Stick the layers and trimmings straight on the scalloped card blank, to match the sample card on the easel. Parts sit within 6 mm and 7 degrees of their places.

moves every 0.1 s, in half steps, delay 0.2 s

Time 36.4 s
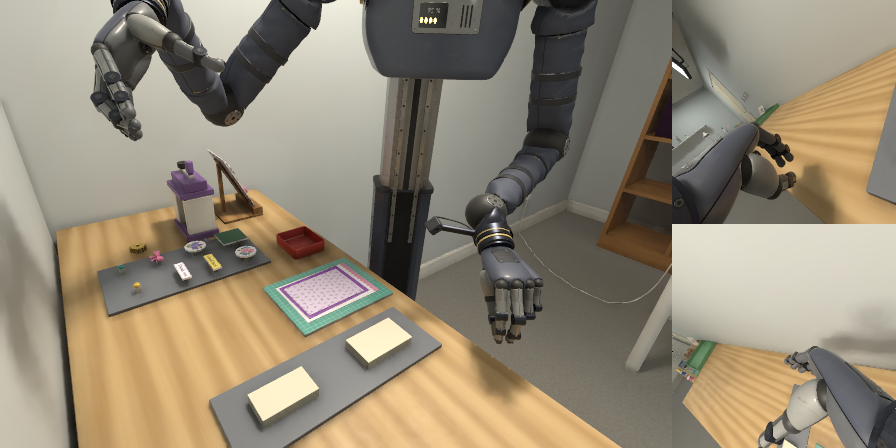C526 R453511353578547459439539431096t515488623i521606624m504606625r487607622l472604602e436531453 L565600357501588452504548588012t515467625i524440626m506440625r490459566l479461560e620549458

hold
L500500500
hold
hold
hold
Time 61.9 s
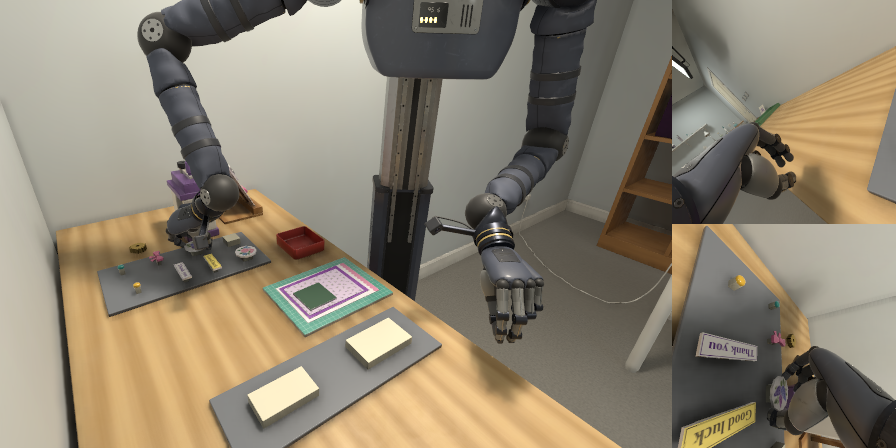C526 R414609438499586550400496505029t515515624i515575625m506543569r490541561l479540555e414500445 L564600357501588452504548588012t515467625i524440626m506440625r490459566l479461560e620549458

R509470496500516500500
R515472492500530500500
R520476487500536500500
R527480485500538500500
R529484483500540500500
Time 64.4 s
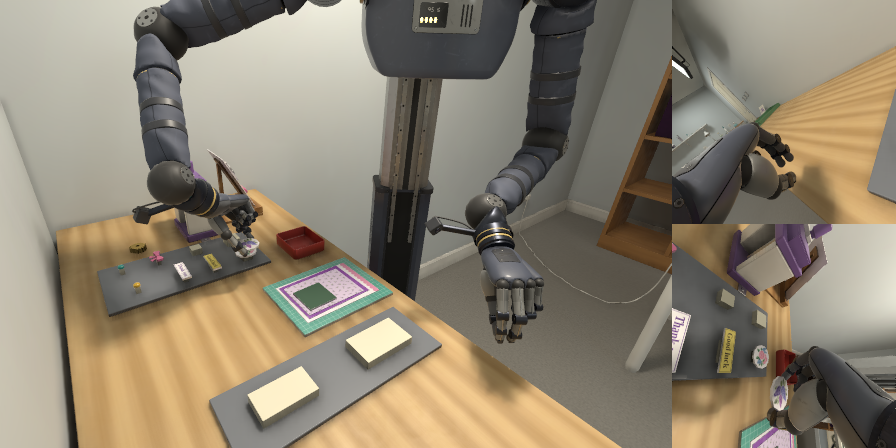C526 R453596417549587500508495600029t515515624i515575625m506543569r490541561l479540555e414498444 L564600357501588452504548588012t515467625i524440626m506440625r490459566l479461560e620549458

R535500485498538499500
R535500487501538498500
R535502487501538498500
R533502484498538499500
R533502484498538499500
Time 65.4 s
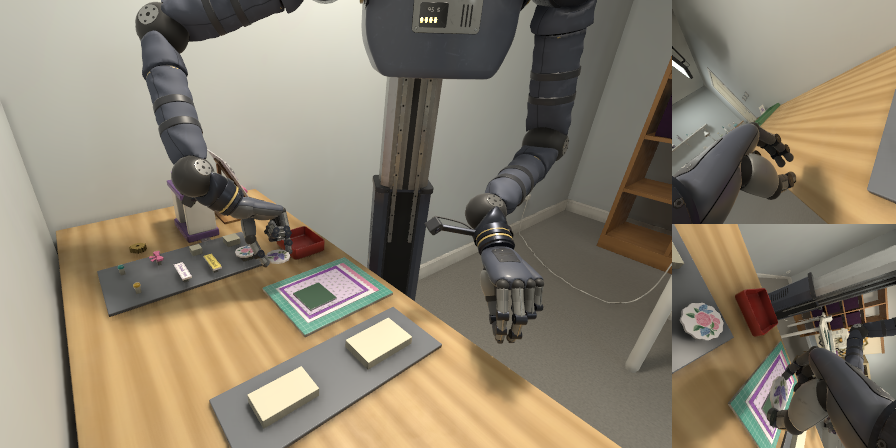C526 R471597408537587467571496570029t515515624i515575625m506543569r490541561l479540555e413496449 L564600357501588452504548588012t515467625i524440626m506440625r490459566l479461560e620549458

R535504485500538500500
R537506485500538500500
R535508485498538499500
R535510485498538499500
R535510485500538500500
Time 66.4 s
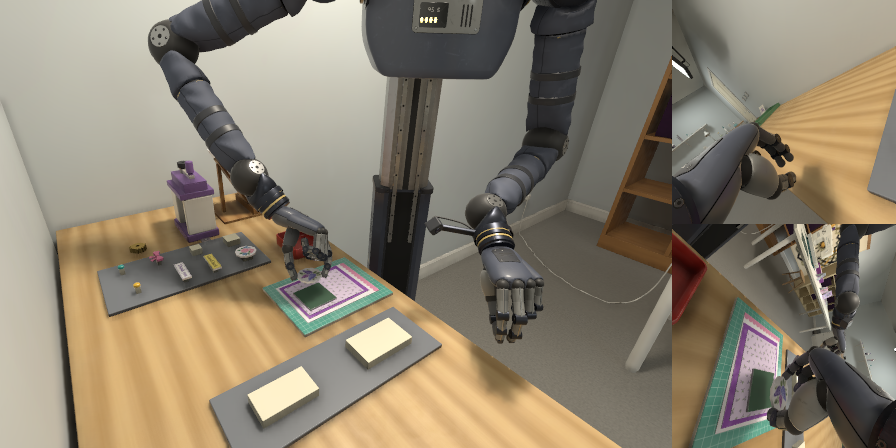C526 R488603399506587451600496506029t515515624i515575625m506543569r490541561l479540555e416505452 L564600357501588452504548588012t515467625i524440626m506440625r490459566l479461560e620549458

hold
R500500500500502500500
R500500500
hold
R500502500
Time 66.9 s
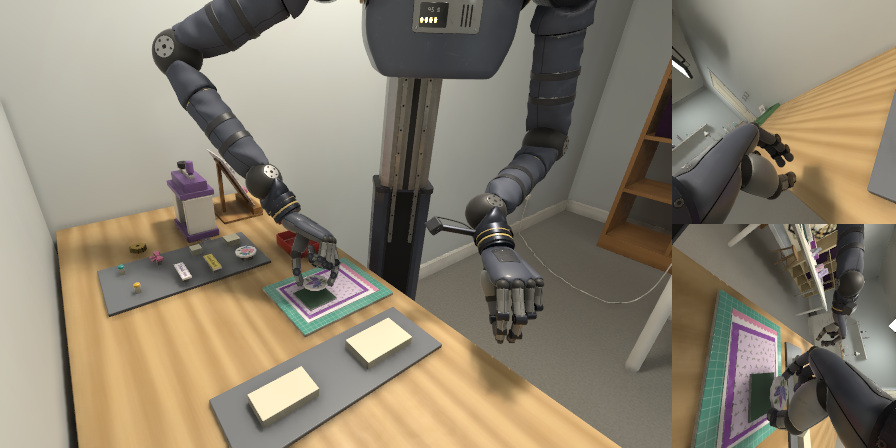C526 R489605398501587450600496496029t515515624i515575625m506543569r490541561l479540555e417507450 L564600357501588452504548588012t515467625i524440626m506440625r490459566l479461560e620549458

R502510501
R503518503498500499500
R503522503
R501522502
R500514500
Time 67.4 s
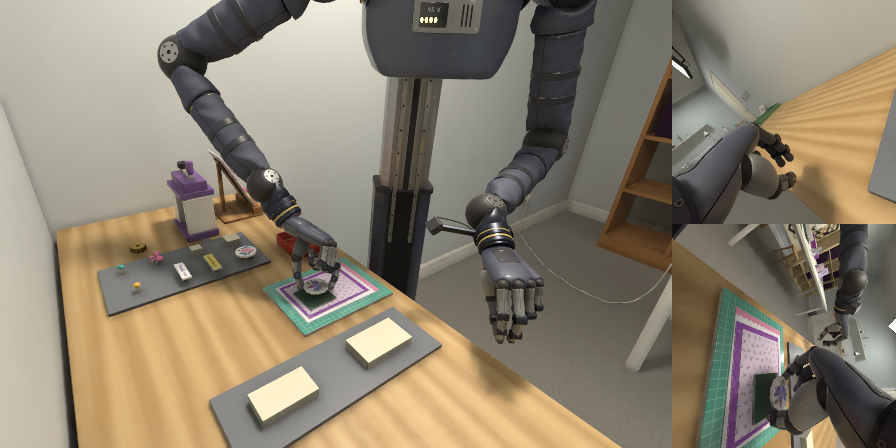C526 R490608398502586450600496496029t515515624i515575625m506543569r490541561l479540555e419511454 L564600357501588452504548588012t515467625i524440626m506440625r490459566l479461560e620549458

hold
hold
Rt501504500i500497500
Rt500501500i500499500
Rt500499500i500501500
Rt500497500i500502500
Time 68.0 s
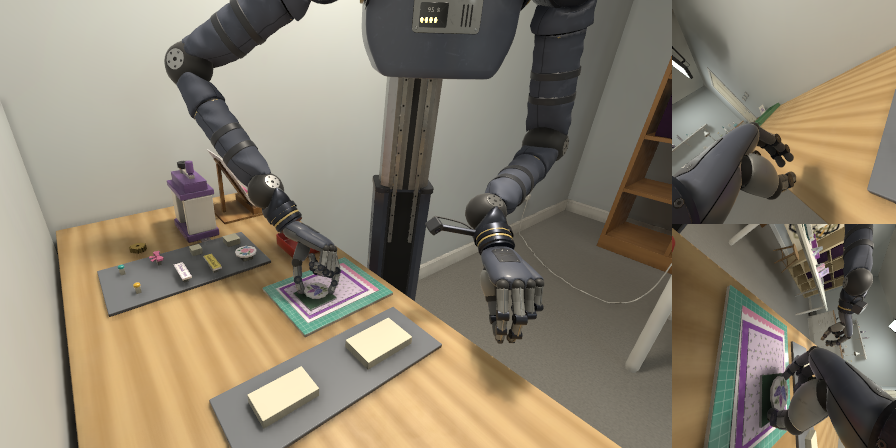C526 R490610398502586450600496496029t515516625i515576625m506543569r490541561l479540555e420512455 L564600357501588452504548588012t515467625i524440626m506440625r490459566l479461560e620549458

Rt500496500i500503500
Rt500496500i500503500
hold
Rt500497500
Rt500499500
hold
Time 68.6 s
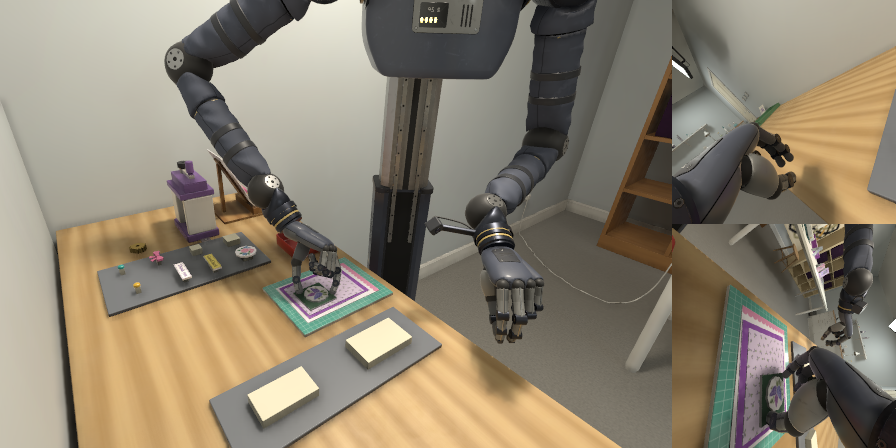C526 R490610398502586450600496496036t514510625i515580625m506543569r490541561l479540555e420512455 L564600357501588452504548588012t515467625i524440626m506440625r490459566l479461560e620549458

hold
R508486500
R517474498501500498500
R533480494499500496500t501501500i500502500m500500502r500500502l500500501
R543494495500500494500m500500504l500499502
R536506497500500494500m500500504r500500502l500499503
R517514498t500501500m500500503r500500502
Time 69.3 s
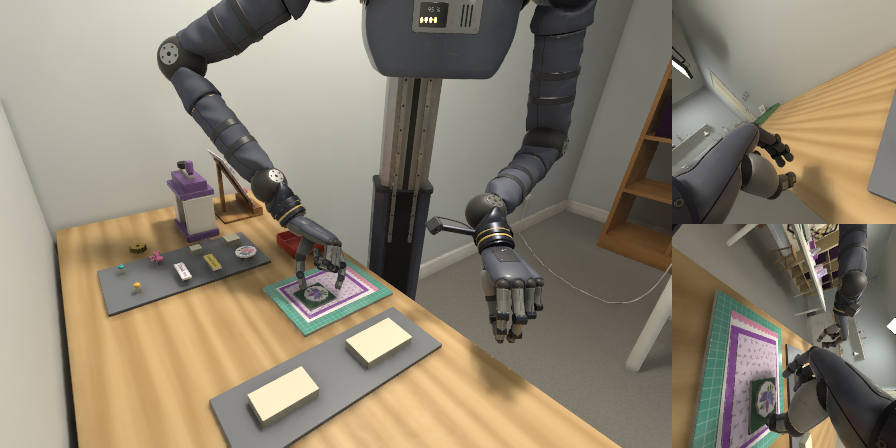C526 R495607398504586450600494496037t514510624i515581625m506543570r490541562l478540556e420511449 L564600357501588452504548588012t515467625i524440626m506440625r490459566l479461560e620549458

R506518502501500498500r500500502
R499518502t500501500r500500502l501500501
hold
R499510496t505501500
R500508494t507500501
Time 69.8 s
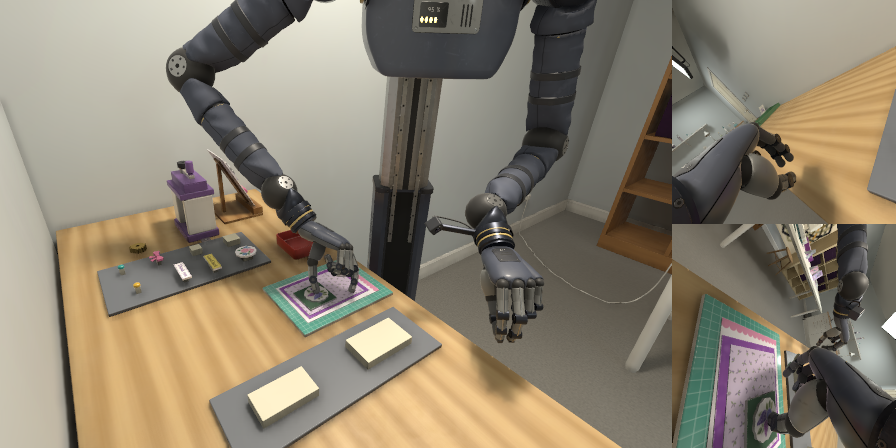C526 R499609398505586449600492496036t510512624i515582625m506543574r490541565l479539559e422515452 L564599357501588452504548588012t515467625i524440626m506440625r490459566l479461560e620549458

Rt508500501
R500504494t509496501i500504500
R502490494t510486501i500512500
R499474496501496498500t511483500
R486464498501484498500t508484499
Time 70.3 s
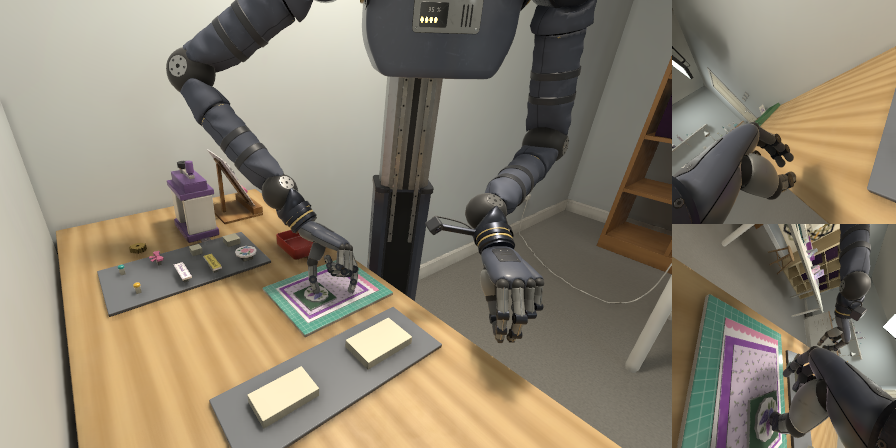C526 R498609398504586449600492496037t512512624i515584625m506543574r490541566l479539559e421514450 L564600357501588452504548588012t515467625i524440626m506440625r490459566l479461560e620549458

R472462503502470501500t498497500
R461468508501464502500t495502500
R455474506501462504500t494504500
R452482508501462504500t497503500
R449484503501462504500
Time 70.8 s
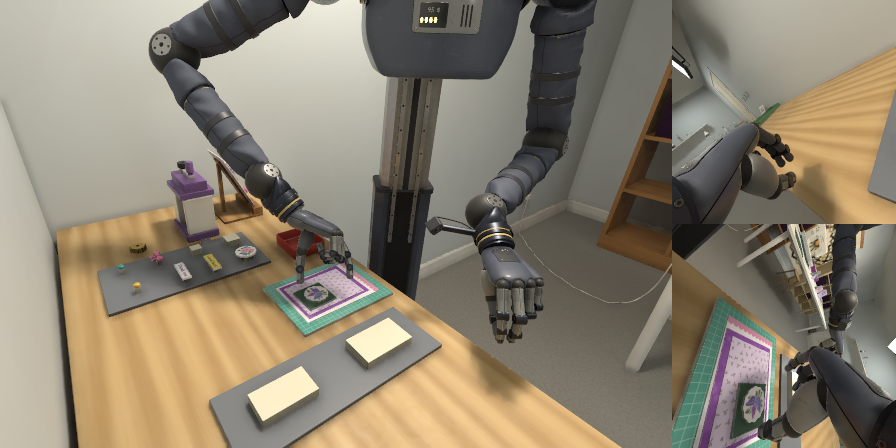C526 R492601399515587452598493518055t517498624i515593625m506543574r490541566l479539559e415503448 L564599357501588452504548588012t515467625i524440626m506440625r490459566l479461560e620549458

R448486507501462504500
R448488507501462504500
R450490507503464503500
R451490505503464503500
R449492505501462504500
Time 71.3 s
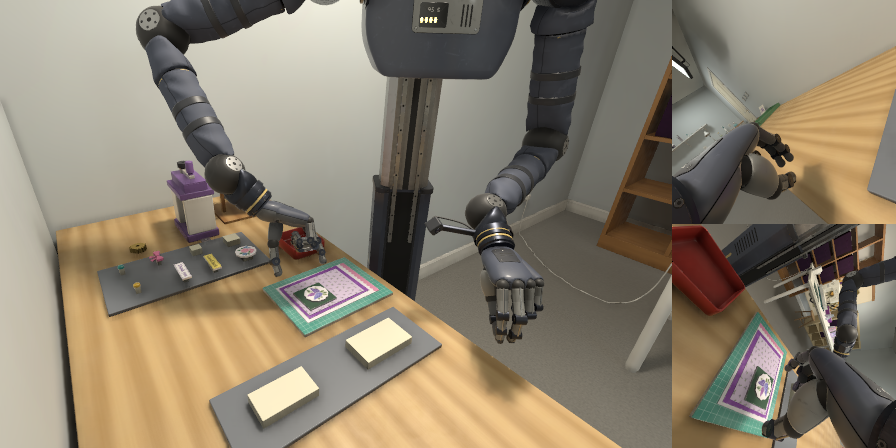C526 R479597401527588460586497551053t515500624i515594625m506543574r490541566l479539559e413496446 L564600357501588452504548588012t515467625i524440626m506440625r490459566l479461560e620549458

R448494507501462504500
R450494507501462504500
R450494507501462504500
R451496505501464504500
R451496505503464505500
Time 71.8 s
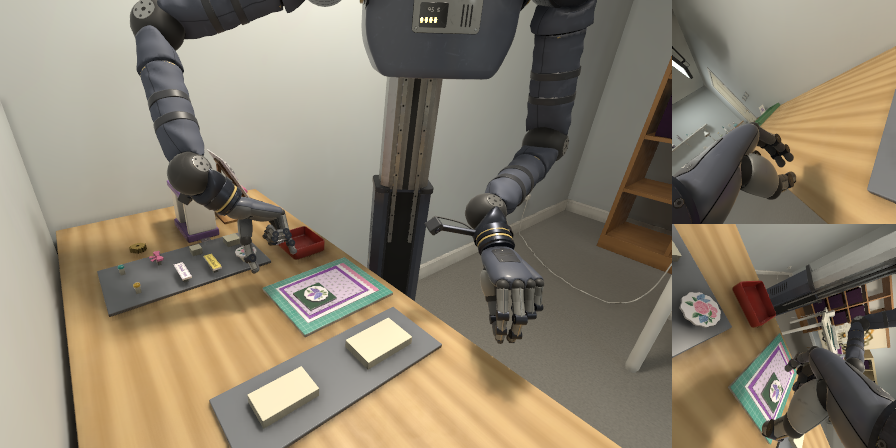C526 R466595403536589472563499578053t515500624i515594625m506543574r490541566l479539559e412494444 L564600357501588452504548588012t515467625i524440626m506440625r490459566l479461560e620549458

R450498507503462505500
R451498505501462504500
R451498505501462504500
R451498505501464504500
R451500505500464506500
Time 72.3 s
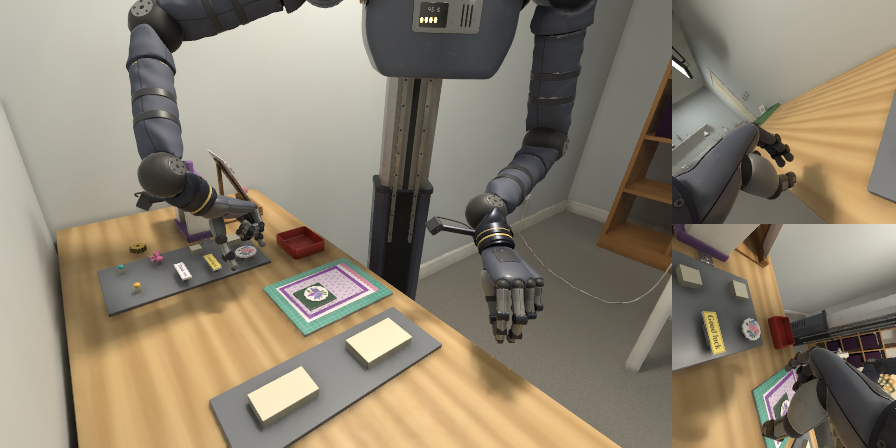C526 R452594406540590486533500594053t515500624i515594625m506543574r490541566l479539559e413495441 L564600357501588452504548588012t515467625i524440626m506440625r490459566l479461560e620549458

R450500507500462506500
R450502507501462504500
R453502506501462504500
R453504506501462504500
R453504506501464504500
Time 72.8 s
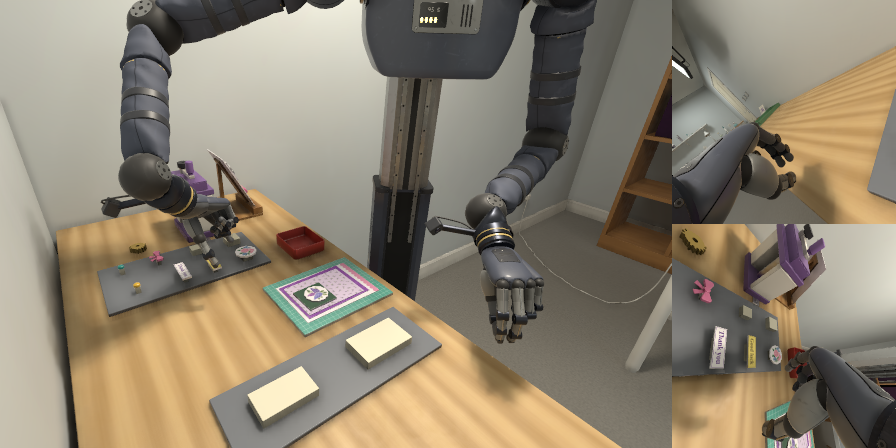C526 R439594408539592501498500600053t515500624i515594625m506543574r490541566l479539559e414496438 L564600357501588452504548588012t515467625i524440626m506440625r490459566l479461560e620549458

R453506506501464504500
R452508508501462504500
R455512506500462506500
R455516506500462506500
R459522505501462504500
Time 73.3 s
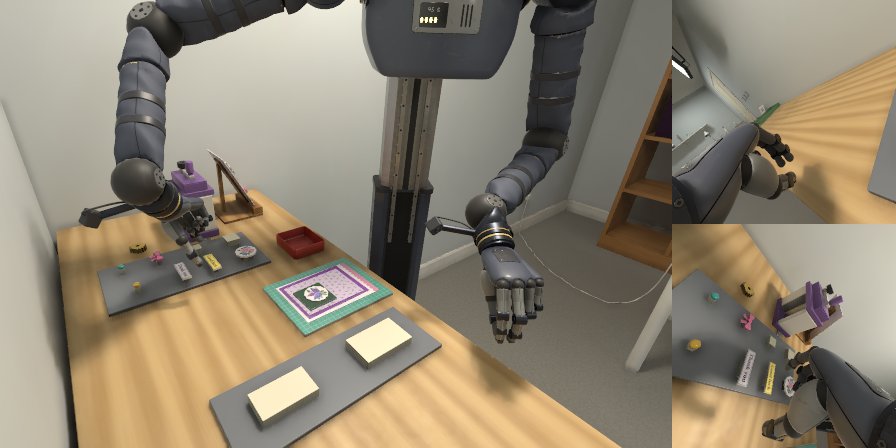C526 R425596410533593514464499593053t515500624i515594625m506543574r490541566l479539559e414497437 L564600357501588452504548588012t515467625i524440626m506440625r490459566l479461560e620549458

R468526504501466504500
R483520502501480504500
R494508500499492502500
hold
hold
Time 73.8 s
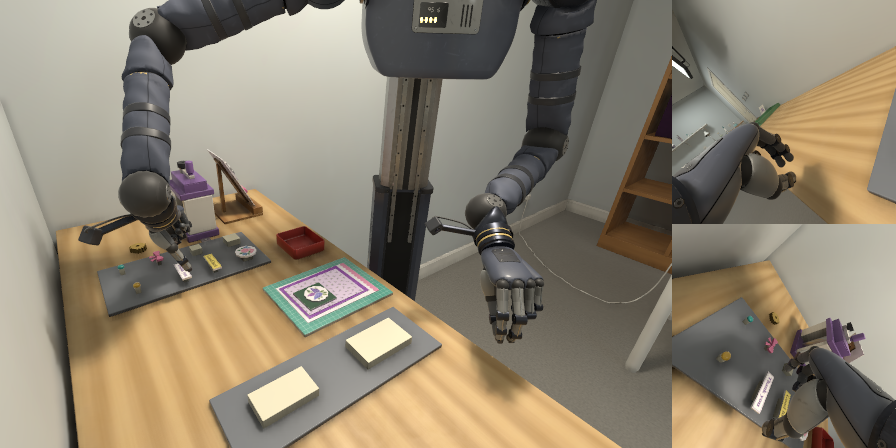C526 R417601412525594523440496580053t515500624i515594625m506543574r490541566l479539559e415500435 L564600357501588452504548588012t515467625i524440626m506440625r490459566l479461560e620549458

hold
hold
R499512504500502500500
R498524506
R498528506501502498500
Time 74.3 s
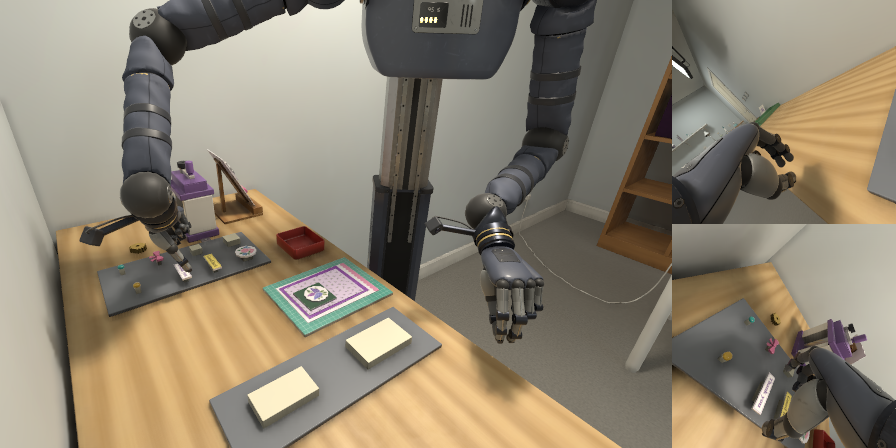C526 R417602412525594523440497580053t515500624i515594625m506543574r490541566l479539559e416500435 L564600357501588452504548588012t515467625i524440626m506440625r490459566l479461560e620549458

R499526502
R500526500
R500524500
R500514500
hold
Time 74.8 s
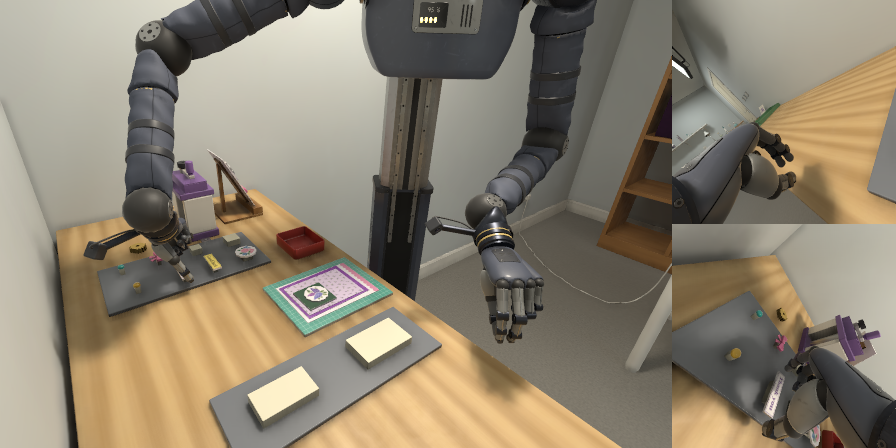C526 R417609413526594523441497581053t515500624i515594625m506543574r490541566l479539559e418505434 L564600357501588452504548588012t515467625i524440626m506440625r490459566l479461560e620549458

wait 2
Rt500505500i500495500
hold
Rt500505500i500495500
Rt500505500i500495500
Rt500505500i500495500
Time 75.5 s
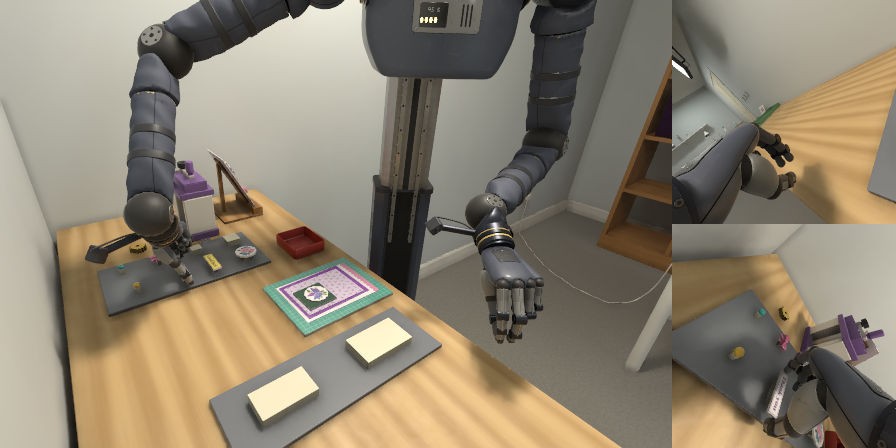C526 R417610413526594523441497581046t515504624i515589625m506543574r490541566l479539559e418505434 L564600357501588452504548588012t515467625i524440626m506440625r490459566l479461560e620549458

Rt500501500i500498500
Rt500504500i501497500m500500499r500500498l500500499
Rm500500497r500500497l500500498
Rt500505500i500496500l500500497
Ri500495500m500500497r500500497
Rm500500498l500501498
Rm500501498
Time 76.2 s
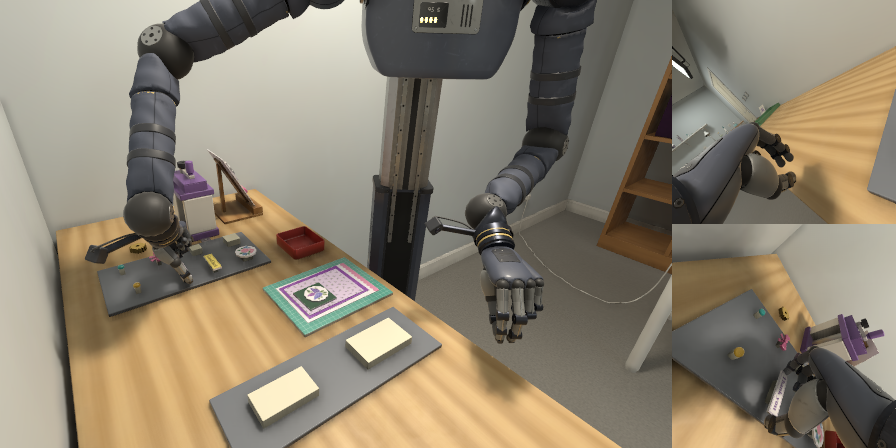C526 R417610413526594523441497581042t515507624i515585625m506543570r490541562l479539556e418505434 L564600357501588452504548588012t515467625i524440626m506440625r490459566l479461560e620549458

hold
R500498500
R500494500
R500484500
R500474500
R506470500500510500500
R514470502500524500500
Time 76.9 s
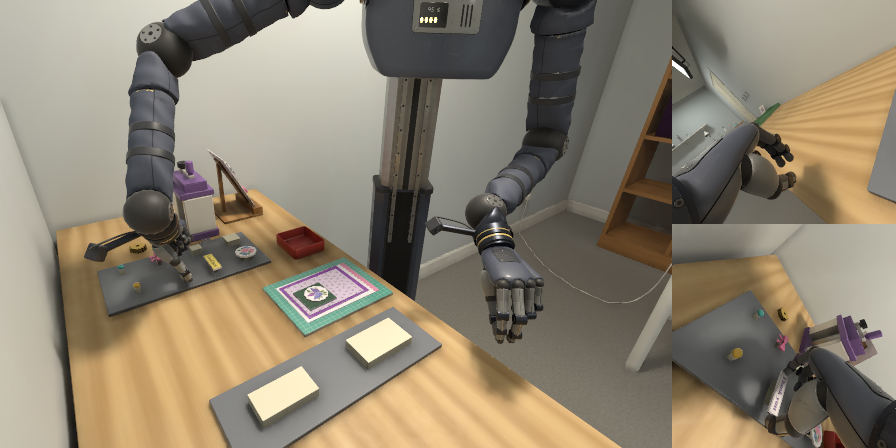C526 R417608412526594523441497581042t515507624i515585625m506544569r490541561l479540555e417503435 L564600357501588452504548588012t515467625i524440626m506440625r490459566l479461560e620549458

R522474502500534500500
R527480501500538500500
R531484500501538498500
R533486501501538498500
R533488501500538500500
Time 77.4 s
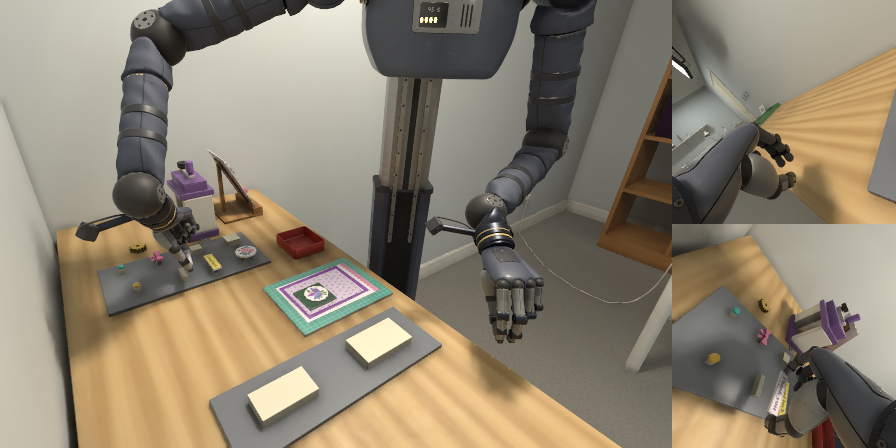C526 R422601412530594515464497593042t515507624i515585625m506544569r490541561l479540555e415499437 L564600357501588452504548588012t515467625i524440626m506440625r490459566l479461560e620549458

R533490501500538500500
R535492501500538500500
R534494503501538498500
R535494501501538498500
R535494501500538500500
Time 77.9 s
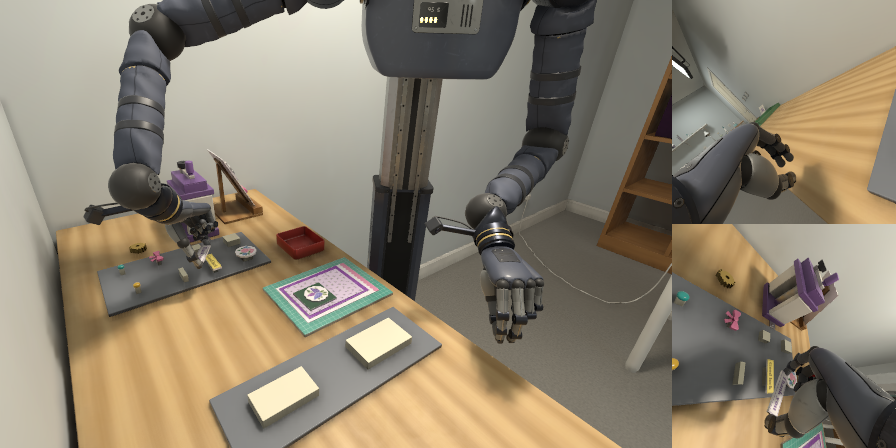C526 R431598412534594504498497600042t515507624i515585625m506544569r490541561l479540555e414497439 L564600357501588452504548588012t515467625i524440626m506440625r490459566l479461560e620549458

R537496500500538500500
R535496501500538500500
R535496501499538498500
R537496502499538498500
R537496502500538500500t501505500r500501499
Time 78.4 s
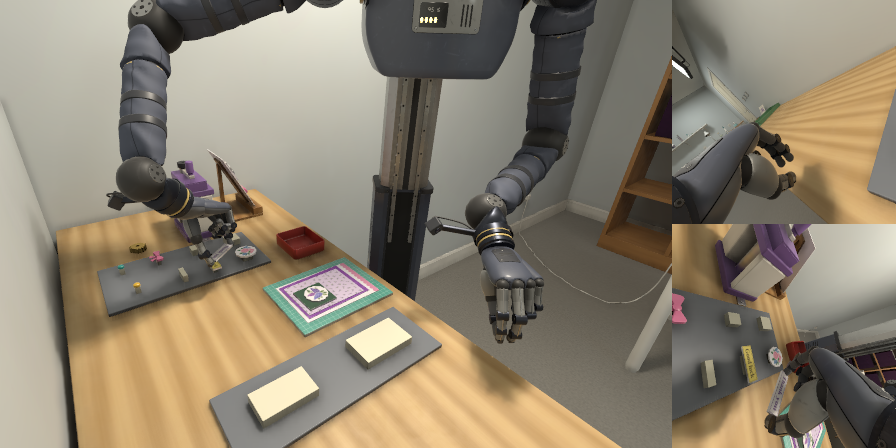C526 R441597412533594492534497594042t515507624i515585625m506544569r490541561l479540555e412493443 L564600357501588452504548588012t515467625i524440626m506440625r490459566l479461560e620549458

R537498500500538500500
R537498500500538500500
R537498502498536499500
R537498502498536499500
R535500501500538500500
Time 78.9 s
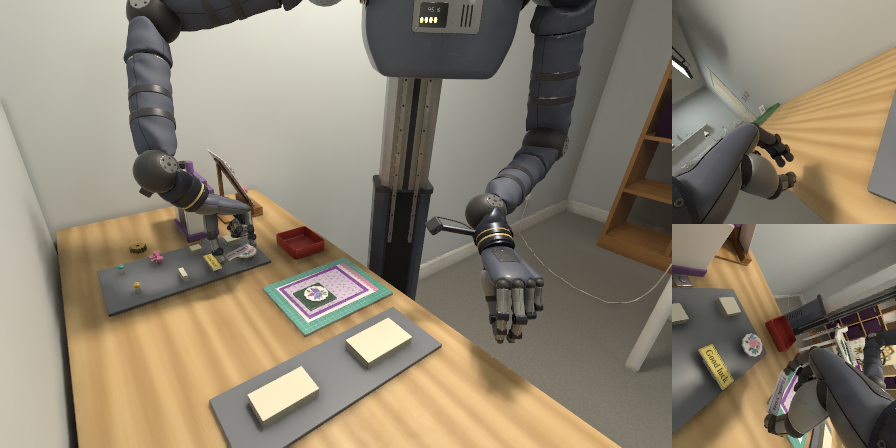C526 R450596411527594480565497576042t516507624i515585625m506544569r490541561l479540555e411489446 L564600357501588452504548588012t515467625i524440626m506440625r490459566l479461560e620549458

R537500500501538498500
R537500500501538498500
R537500500498538499500
R537500500498538499500
R539502500500538500500
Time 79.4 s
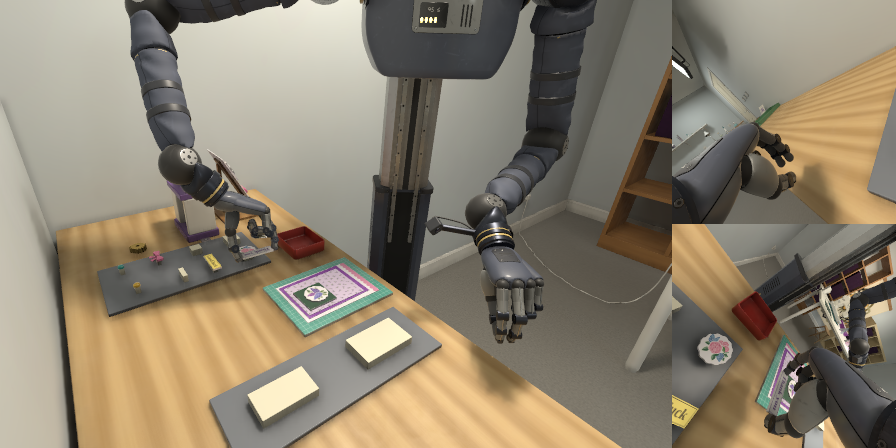C526 R460596411519594472587497549042t516507624i515585625m506544569r490542561l479540555e410486448 L564600357501588452504548588012t515467625i524440626m506440625r490459566l479461560e620549458

R539502500500538500500
R539502500498536499500
R537502500498536499500
R537502500500538500500
R540504498500538500500
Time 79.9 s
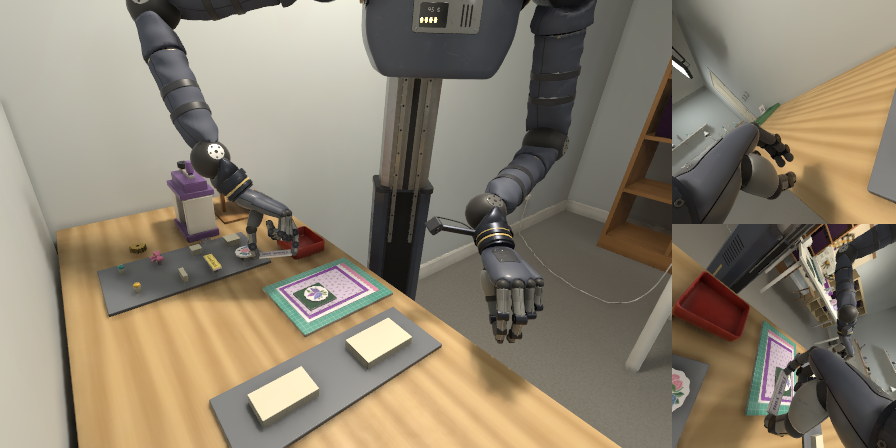C526 R470597410508594467599497516042t516507624i515585625m506544569r490542561l479540555e410487451 L564600357501588452504548588012t515467625i524440626m506440625r490459566l479461560e620549458

R540504498498538499500
R538504498498538499500
R537506500500538500500
R538506498500536500500
R538506498500538500500
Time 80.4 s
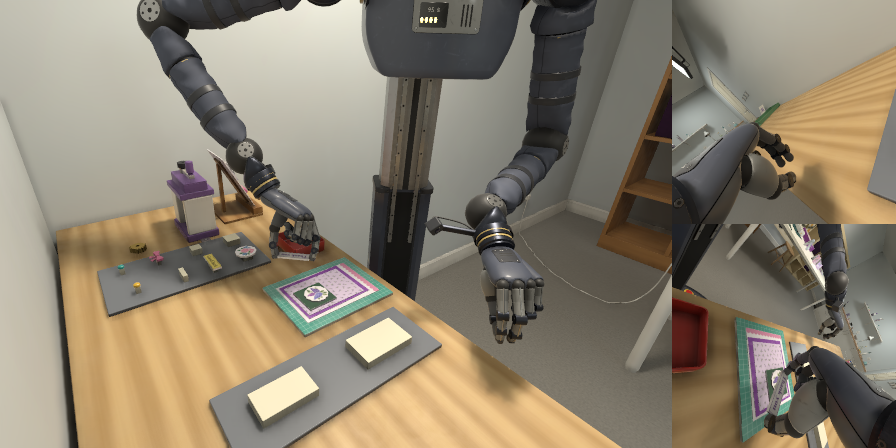C526 R479598410496594466598497480042t516507624i515585625m506544569r490542561l479540555e412495457 L564600357501588452504548588012t515467625i524440626m506440625r490459566l479461560e620549458

R538508498500538500500
R538510498498538499500
R538510498498538499500e535556539
R535512499500538500500e541558538
R534514497499536502500e549560542
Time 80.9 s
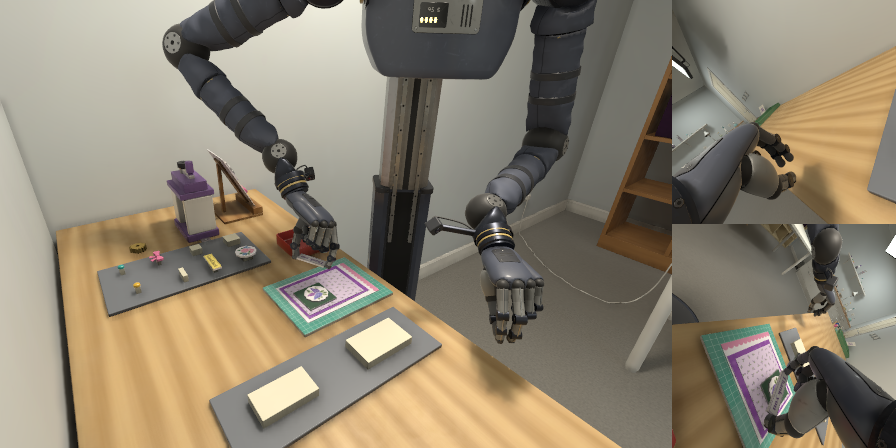C526 R489600410485594470585497447042t516507624i515585625m506544569r490542561l479540555e420509468 L564600357501588452504548588012t515467625i524440626m506440625r490459566l479461560e620549458

R532518498500536500500e558558545
R528522497500538500500e563556544
R521520499500530500500e553542535
R510510501e526520518
Re507504504
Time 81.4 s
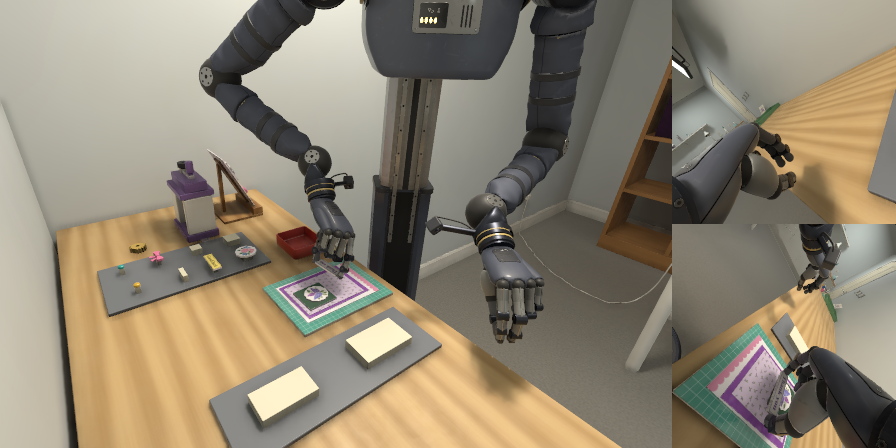C526 R497605409475594477562497421042t516508624i515585625m506544569r490542561l479540555e435523478 L564600357501588452504548588012t515467625i524440626m506440625r490459566l479461560e620550458

R498502499500500500500
hold
R502504501
R504514501499502502500
R502522499499504502500
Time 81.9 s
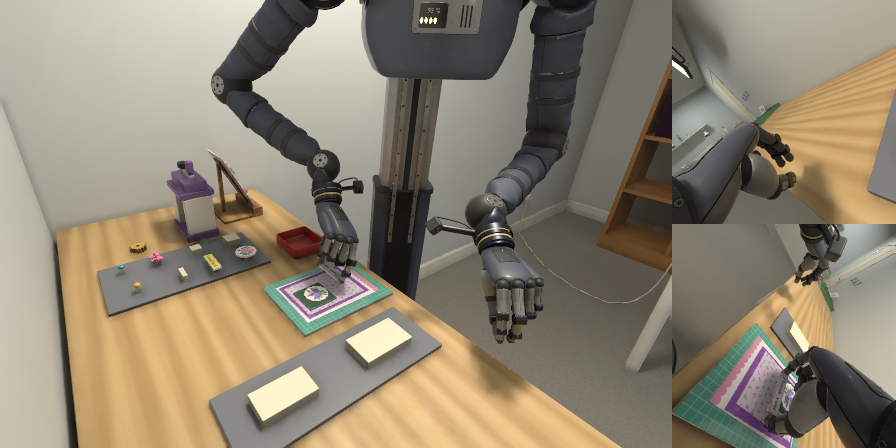C526 R497606409474594478559497419042t516508624i515585625m506544569r490542561l479540555e436524479 L564600357501588452504548588012t515467625i524440626m506440625r490459566l479461560e620550458

R501524498
R500518500
hold
hold
hold
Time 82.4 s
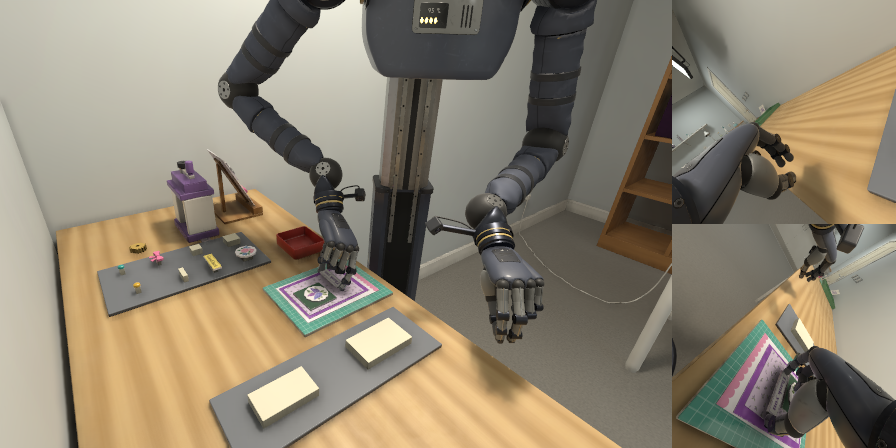C526 R498611409473594478558498418042t516508624i515585625m506544569r490542561l479540555e439527480 L564600357501588452504548588012t515467625i524440626m506440625r490459566l479461560e620550458

Rt500502500i500498500
Rt499500500i500499500
Rt500498500i500502500
Rt500497500i500503500
Rt500496500i500504500
Ri500505500m500500501r500500501l500500501
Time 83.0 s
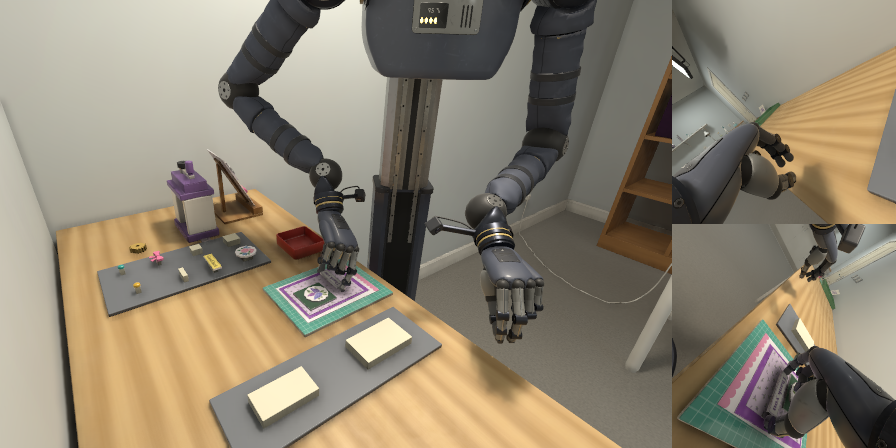C526 R498611409473594478558497418045t515506624i515587625m506544569r490542561l479540555e439527480 L564600357501588452504548588012t515467625i524440626m506440625r490459566l479461560e620550458

Rm500500503r500500502l500500502
Rm500499504
Rt500499500m500500504r500500502l500500502
Rr499500502
hold
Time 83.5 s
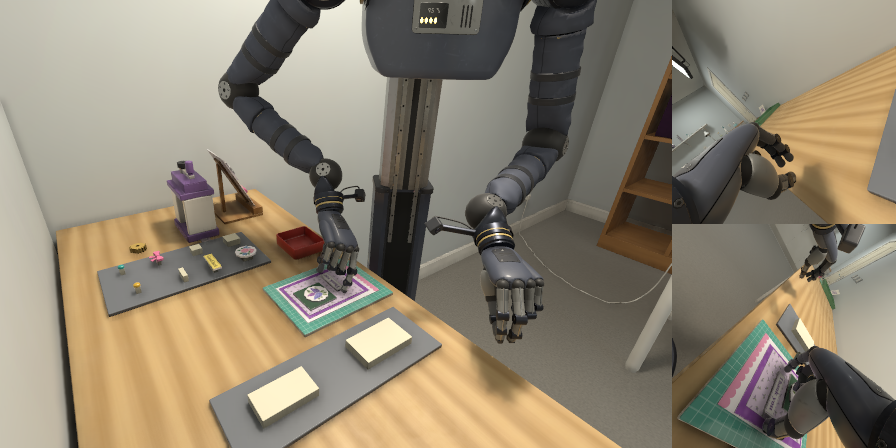C526 R498611409473594478558497418050t515502624i515592625m506544573r490541563l478540558e439526480 L564600357501588452504548588012t515467625i524440626m506440625r490459566l479461560e620550458

Rm500500501r500500502l500499501
hold
R502494499r500499501
R506480493499500498500r500499501l501500501
R511478484497500497500
R520488472497500497500
R526496466497500497500
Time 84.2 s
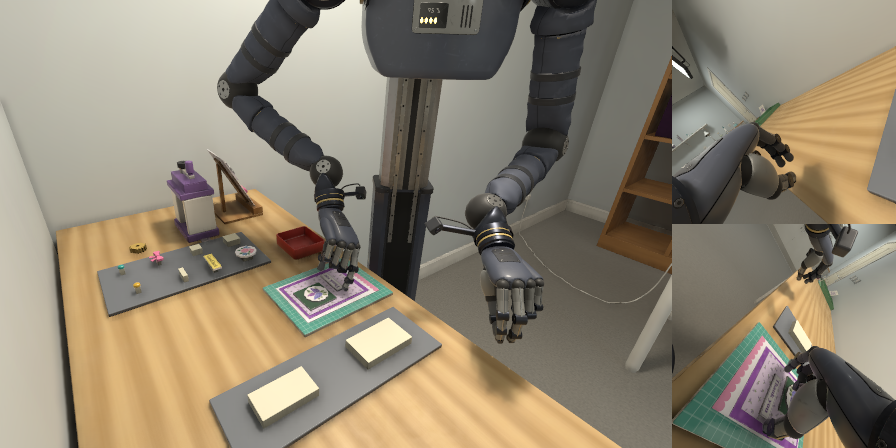C526 R499608408474594477558496418051t515502624i515592625m506544574r490540566l479539559e438526480 L564600357501588452504548588012t515467625i524440626m506440625r490459566l479461560e620550458

R526500464495500496500
R520506472
R509512488e509512488
R501516496
R498518501
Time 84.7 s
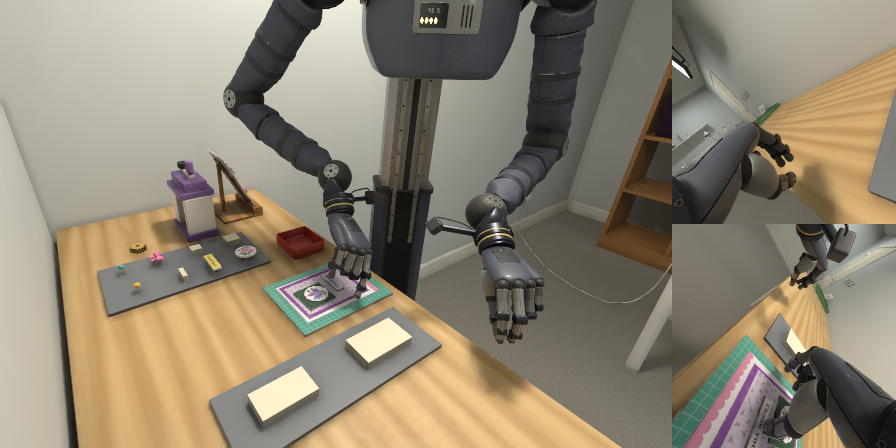C526 R504609400476594474558492419051t515502624i515592625m506544574r490540566l479539560e443532476 L564600357501588452504548588012t515467625i524440626m506440625r490459566l479461560e620550458

R498514501
R496514501
Rt504501500
Rt505501501
Rt506501501
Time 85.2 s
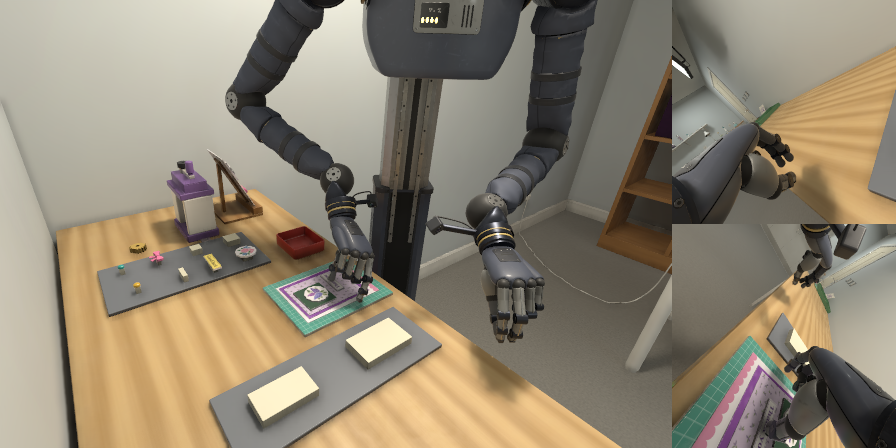C526 R505610400476594475558494418051t511501624i515592625m506544574r490540566l479539560e443532475 L564600357501588452504548588012t515467625i524440626m506440625r490459566l479461560e620549458

R492500498t504507501i500491500
R492484498t504511500i500489500
R490468499495508496500t503509500i501493500m500500499r500500499l500500499
R478464504495524496500t501520498i501483498m500500497r500500497l500500497
R468468510497534497500t502530495i503471495
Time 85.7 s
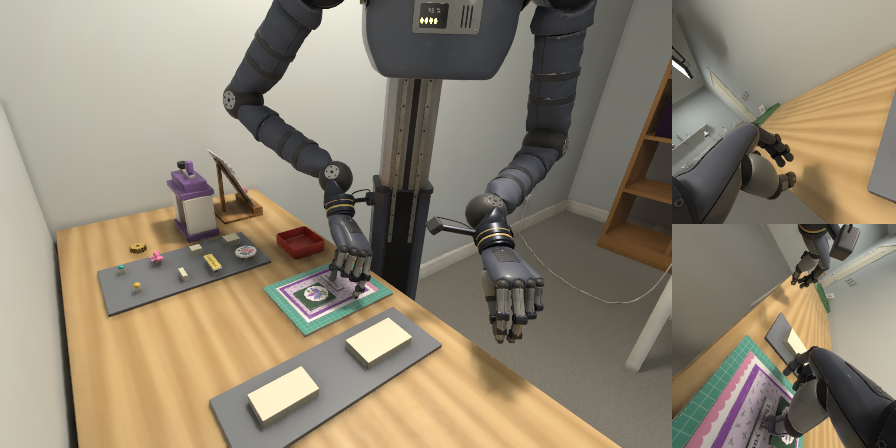C526 R503607400476594475556492417037t515510624i515582625m506544574r490540566l479539559e442531476 L564600357501588452504548588012t515467625i524440626m506440625r490459566l479461560e620550458

R464474511496538499500t500502500i500498500m500500501r500500501l500500501
R461482508496538499500t499487502i499514502l500500502e515492535
R457486507499538498500
R454486508499538498500
R456488511496538499500
